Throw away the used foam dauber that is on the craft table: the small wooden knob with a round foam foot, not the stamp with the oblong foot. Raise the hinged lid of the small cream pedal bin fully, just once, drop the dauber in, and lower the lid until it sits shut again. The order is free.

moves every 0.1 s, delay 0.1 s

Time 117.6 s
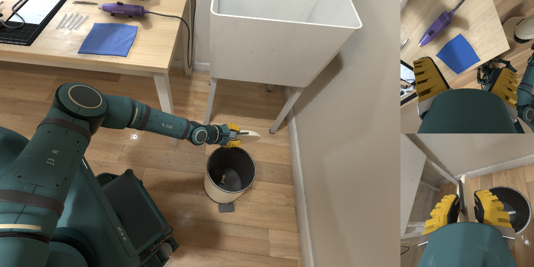C561 R540669339582553523505533406028e438588312 L442567440500600500562500421087e407510364

R501506484506506496500e501504499
R503510475509510494500e506506499
R504514468511514493500e511507499
R504516467512516493503e519503500
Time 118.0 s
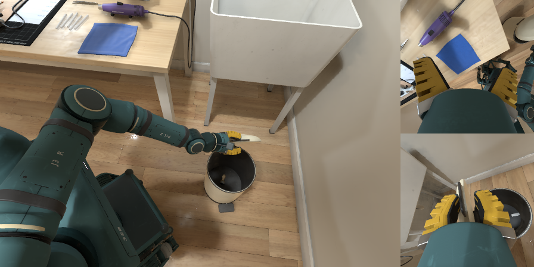C561 R541672331587545518497542409028e439590311 L442567440500600500562500421087e407510364

R503518468512516495500e528500501
R503519470512516496509e536497501
R503521473512516497500e539499499
R503523474512516499500e541502496
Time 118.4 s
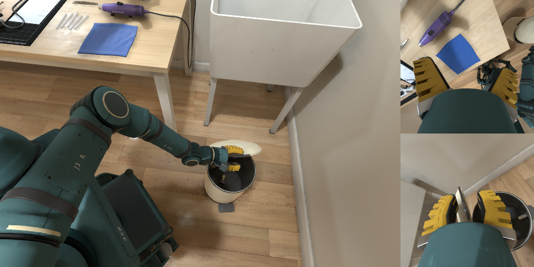C561 R542680319593537505481558420038e450590311 L442567440500600500562500421087e407510364

R504525474513516501500e543504493
R504526475513515502500e544506490
R503529477514514503500e544509487
R503531478514513504500e543510484
